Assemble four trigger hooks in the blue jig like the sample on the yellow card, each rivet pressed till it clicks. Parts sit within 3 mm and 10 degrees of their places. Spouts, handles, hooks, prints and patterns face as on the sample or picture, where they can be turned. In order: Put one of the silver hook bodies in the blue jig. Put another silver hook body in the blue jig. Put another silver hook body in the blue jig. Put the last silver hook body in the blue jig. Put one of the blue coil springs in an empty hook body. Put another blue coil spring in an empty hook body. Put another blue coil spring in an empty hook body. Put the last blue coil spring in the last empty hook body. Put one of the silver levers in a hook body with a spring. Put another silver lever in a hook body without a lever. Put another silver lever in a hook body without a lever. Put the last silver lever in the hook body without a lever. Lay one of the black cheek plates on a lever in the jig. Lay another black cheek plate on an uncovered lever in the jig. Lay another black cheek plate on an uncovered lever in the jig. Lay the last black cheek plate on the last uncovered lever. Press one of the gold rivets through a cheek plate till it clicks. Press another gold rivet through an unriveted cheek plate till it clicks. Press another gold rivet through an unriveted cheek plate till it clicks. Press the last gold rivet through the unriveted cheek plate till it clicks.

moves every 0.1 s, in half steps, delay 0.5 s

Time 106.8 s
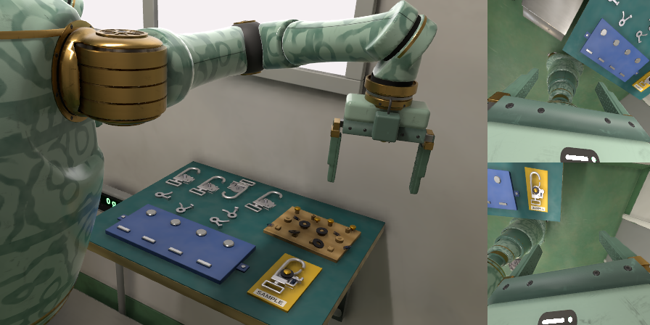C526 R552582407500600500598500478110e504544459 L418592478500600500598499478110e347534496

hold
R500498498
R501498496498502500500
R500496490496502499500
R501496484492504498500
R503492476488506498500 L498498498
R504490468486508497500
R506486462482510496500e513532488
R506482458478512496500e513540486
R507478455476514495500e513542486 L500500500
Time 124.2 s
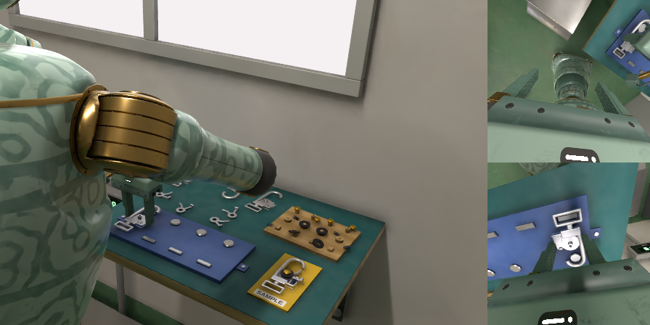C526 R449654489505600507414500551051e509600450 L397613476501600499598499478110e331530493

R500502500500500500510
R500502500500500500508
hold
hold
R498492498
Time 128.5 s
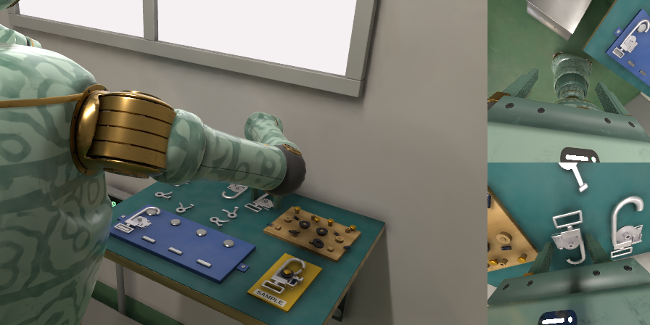C526 R525657522512598514421501561062e522595442 L397613476501600499598499478110e331530493

hold
hold
R498498500500500500491
hold
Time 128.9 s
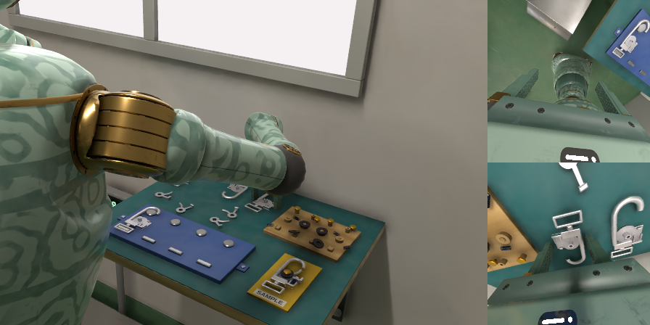C526 R525657522512598514421501561058e521595442 L397613476501600499598499478110e331530493

hold
R500484500
R498468498
R490452490
R473446480500498500500
R450454463500496500500
R429468449500496500500
R416486440498496500500
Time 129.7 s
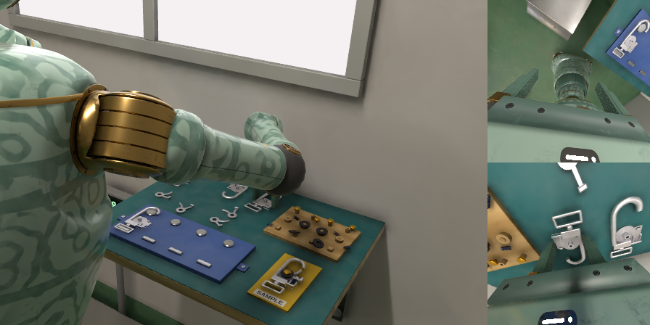C526 R524656522512598514421501561051e522594442 L397613476501600499598499478110e331530493

R411496437498496502500
R409500436498494502500
R409500434
R411500435500496500500
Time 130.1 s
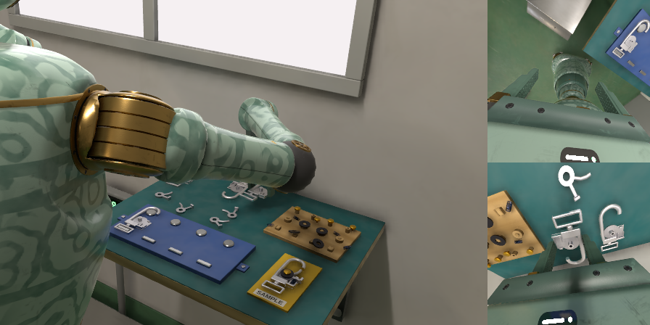C526 R519646518512598515420501560051e526591438 L397613476501600499598499478110e331530493

R409502434500494502500
R409502436498494502500
R411502437498496502500
R412506439500496500500
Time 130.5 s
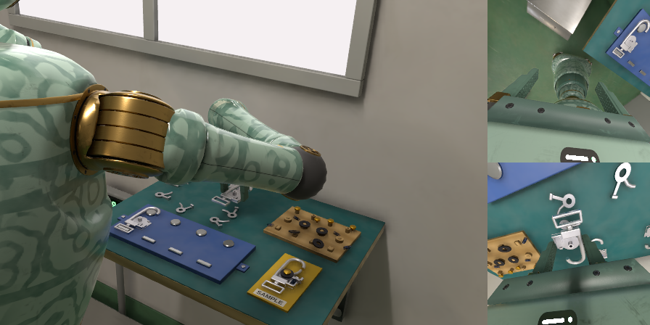C526 R501645505512598516418501558051e529592433 L397613476501600499598499478110e331530493

R418514442500496500500
R437524457498496500500
R461530472
R480526486500498502500
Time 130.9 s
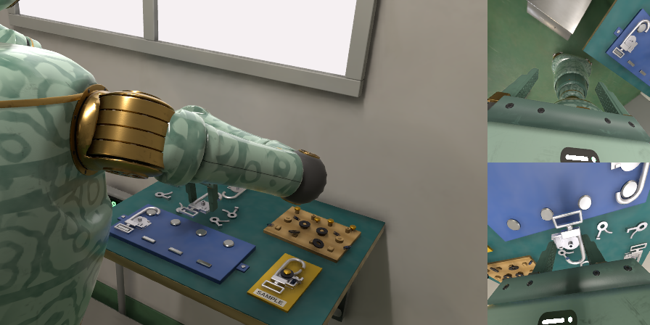C526 R483645492511598516416500555051e529593433 L397613476501600499598499478110e331530493

R493520493
R498510498
hold
hold
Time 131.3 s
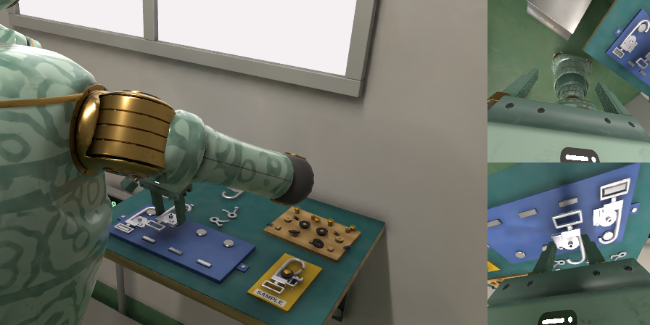C526 R467648481511598517415501552051e524597437 L396613476501600499598499478110e331530493

hold
hold
R500500500
R500504500
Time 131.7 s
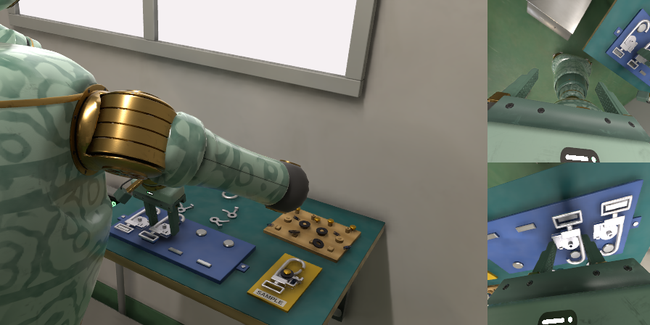C526 R464652479510598517414500552051e523600436 L397613476501600500598499478110e331530493

R500508500
R500508500
R500508500
R500506498
hold
R500498498
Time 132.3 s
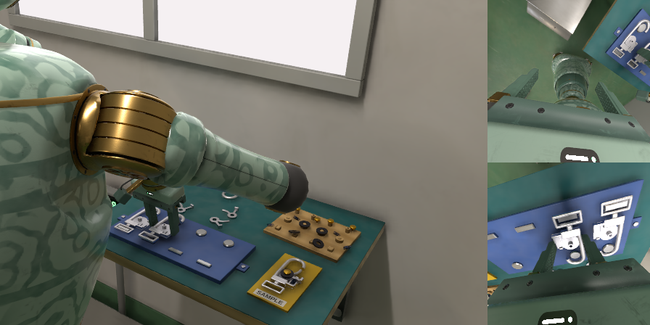C526 R464653479510598517414500552051e523600436 L397613476501600499598499478110e331530493

hold
R500498500
hold
hold
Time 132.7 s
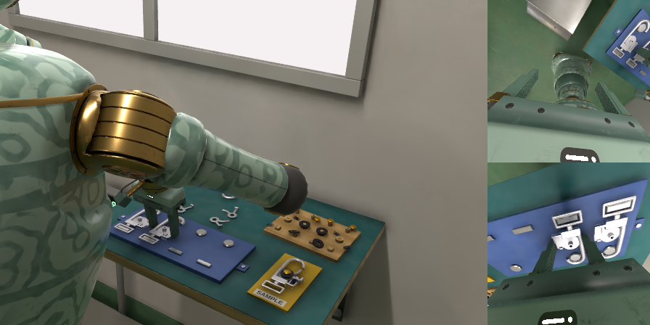C526 R464654479510598517414500552051e522601436 L396613476501600500598499478110e331530493

hold
R498500498500500500510
R498500498500500500508
hold
R500498500
R500492500
R500482500
R505472505
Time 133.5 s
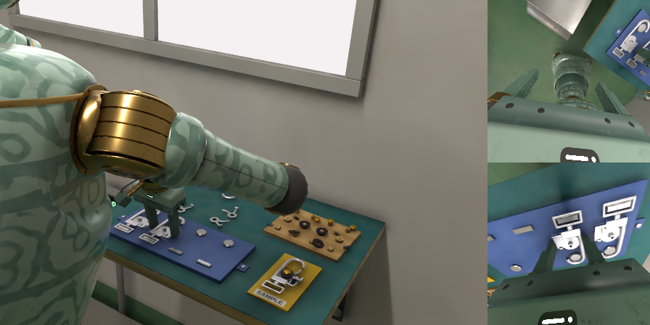C526 R464654479510598517414500552058e522601436 L397613476501600499598499478110e331530493

R513464517
R525466536502500498503
R541476559503500496500
R552484576505500497500
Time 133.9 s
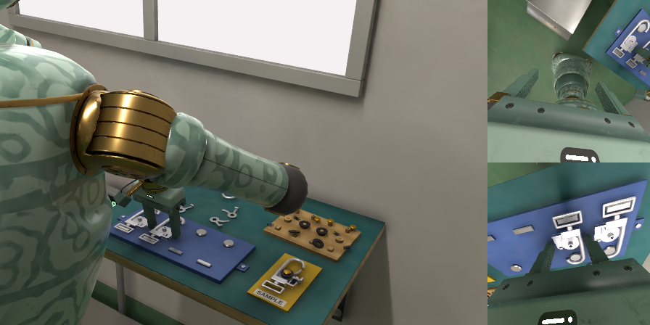C526 R464654479510598517414500552059e522601436 L397613476501600499598499478110e331530493

R558492583505500497500
R562496588505500497500
R561498590505498497500
R561498590507498497500
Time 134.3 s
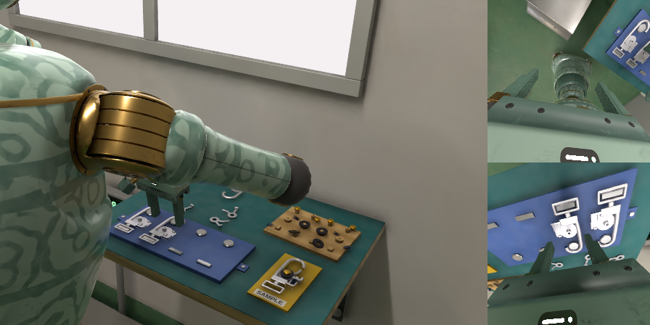C526 R467648483510598517414500552060e524597437 L397613476501600500598499478110e331530493

R561500590507498497500
R562498588507500495500
R560498588507500495500
R560500588507500495500
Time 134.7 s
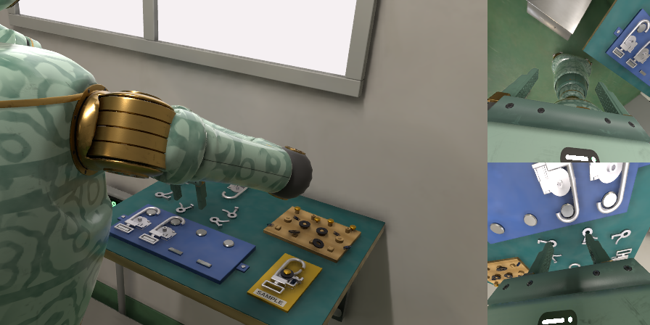C526 R478646500513597519414501552062e524594439 L397613476501600500598499478110e331530493

R558508585507498497500
R550516574507498497500
R537526550
R521528529505500497500
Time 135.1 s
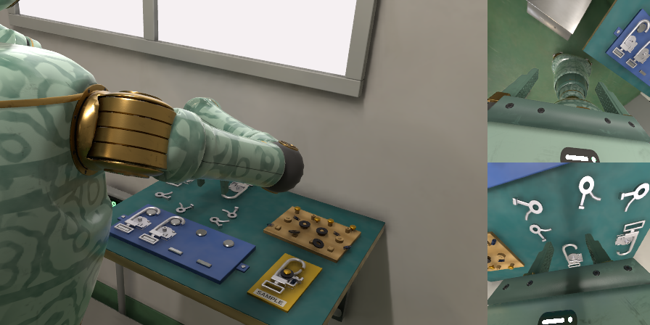C526 R491645519514596522414501551062e520594444 L397613476501600500598499478110e331530493

R507524514
R501516504
hold
hold
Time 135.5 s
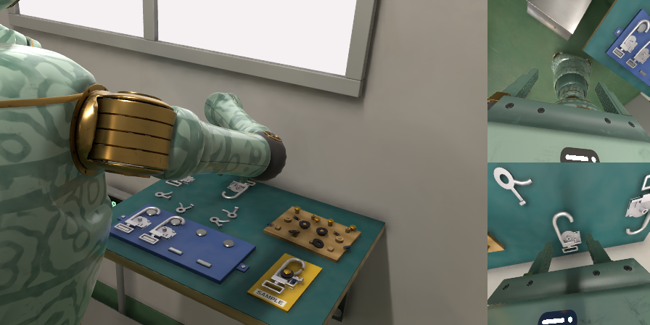C526 R503647537516595525414501550062e512593453 L397613476501600500598499478110e331530493

hold
R500512498
R500522498
R498522500
